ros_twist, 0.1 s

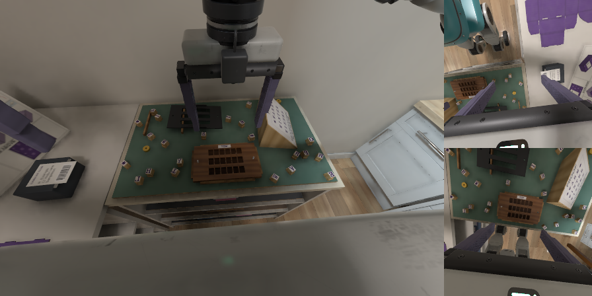R 371 -36 269, 0 0 -100, 0 -100 0, 128. L 295 327 329, 0 0 -100, 0 100 0, 128. Base. Head -5 56. Camera 141 -6 512, 56 -4 -83, -8 -100 0

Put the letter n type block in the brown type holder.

right_twist: {linear: {x: 0.000, y: 0.000, z: 0.000}, angular: {x: 0.00, y: 0.00, z: 0.00}}
right_gripper: {position: 0.128}
left_twist: {linear: {x: 0.010, y: 0.020, z: -0.010}, angular: {x: -0.09, y: -0.08, z: 0.17}}
left_gripper: {position: 0.128}
cmd_vel: {linear: {x: 0.000, y: 0.000}, angular: {z: 0.00}}
head: {pan: 0.00, tilt: 0.00}
